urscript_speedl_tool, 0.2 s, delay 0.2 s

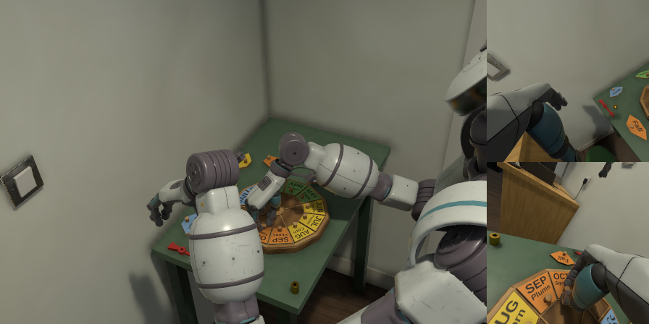R -27 1152 1159, -3 100 -2, -89 -3 -46, 3, tips 21 41 153, 25 73 155, 9 56 79. L -202 891 905, 0 100 0, 87 0 -50, 119, tips 21 14 152, 30 -130 154, 6 -130 154. Base. Camera 1205, -5 62 79, 100 8 0

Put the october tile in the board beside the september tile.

speedl(in_tool([0.000, 0.000, 0.000, 0.00, 0.00, 0.00]), a=5) # right
rq_move(231) # right
set_thumb([-0.003, -0.002, 0.000]) # right
set_index([-0.003, 0.013, -0.001]) # right
set_middle([0.000, -0.004, 0.034]) # right
speedl(in_tool([0.000, 0.000, 0.000, 0.00, 0.00, 0.00]), a=5) # left
rq_move(0) # left
set_thumb([0.000, 0.000, 0.000]) # left
set_index([0.000, 0.000, 0.000]) # left
set_middle([0.000, 0.000, 0.000]) # left
set_base([0.000, 0.000, 0.00])
